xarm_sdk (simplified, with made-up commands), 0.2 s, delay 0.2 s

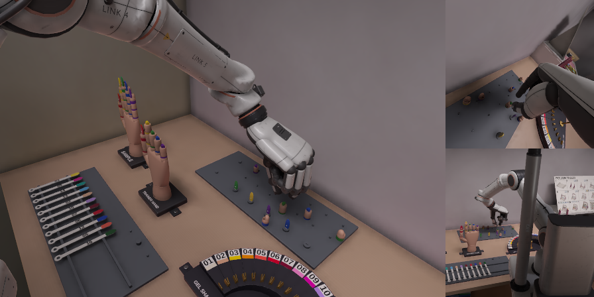R 737 222 84, 4 -5 -100, 58 -81 6, 4, tips 22 48 177, 23 85 178, 9 62 105, -14 57 93, -30 56 84. Base. Camera 372 -213 548, 34 77 -54, 92 -40 2
arm.set_servo_cartesian([737.0, 221.7, 83.7, 176.4, 0.0, 35.8])
arm.set_gripper_position(23)
arm.move_thumb(21.5, 48.2, 176.7)
arm.move_index(22.5, 84.8, 178.4)
arm.move_middle(8.6, 61.6, 105.3)
arm.move_ring(-13.9, 57.2, 93.5)
arm.move_little(-30.5, 55.6, 84.3)
base.move(0.0, 0.0, 0.0)

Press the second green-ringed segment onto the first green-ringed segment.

arm.set_servo_cartesian([737.4, 221.6, 72.7, 176.4, 0.1, 36.0])
arm.set_gripper_position(43)
arm.move_thumb(21.5, 45.2, 176.7)
arm.move_index(21.5, 87.8, 178.4)
arm.move_middle(8.5, 61.6, 105.3)
arm.move_ring(-14.0, 57.5, 93.8)
arm.move_little(-30.0, 55.7, 84.4)
